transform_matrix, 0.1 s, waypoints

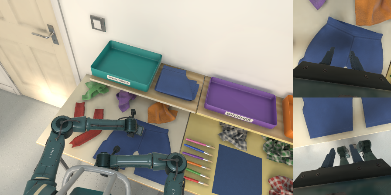R 318 85 95, 16 0 -99, 0 -100 0, 46. L 567 42 94, 37 0 -93, 1 -100 1, 48. Base. Camera 26 -122 1167, 59 13 -80, 30 -95 7
right matrix: 0.988 0.003 0.156 0.318 0.003 -1.000 -0.004 0.085 0.156 0.005 -0.988 0.095; gripper: 0.046
left matrix: 0.929 0.011 0.370 0.567 0.013 -1.000 -0.004 0.042 0.370 0.008 -0.929 0.094; gripper: 0.048
base: 0.000 0.000 0.000

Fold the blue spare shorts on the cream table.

right matrix: 0.988 0.000 0.152 0.318 0.000 -1.000 -0.004 0.086 0.152 0.004 -0.988 0.094
left matrix: 0.932 0.010 0.363 0.567 0.011 -1.000 -0.002 0.043 0.363 0.006 -0.932 0.093
base: 0.042 0.059 -0.021
